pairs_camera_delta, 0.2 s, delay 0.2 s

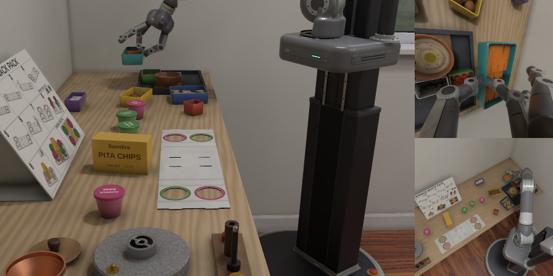R -253 -357 1971, -51 81 29, -86 -46 -21, 0, tips 0 -12 175, 30 98 175, 0 10 178, -30 102 174. Base. Camera 521, 2 -94 -35

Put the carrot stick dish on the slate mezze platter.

position x=+99 y=-9 z=+0 rotation rx=-0.3 ry=-1.4 rz=+0.2 thumb thumb_x=+0 thumb_y=+24 thumb_z=-13 index index_x=+0 index_y=-1 index_z=+1 middle middle_x=+0 middle_y=-36 middle_z=-22 ring ring_x=+0 ring_y=+7 ring_z=-5 | base forward=+0 left=+0 turn_left=+0.0
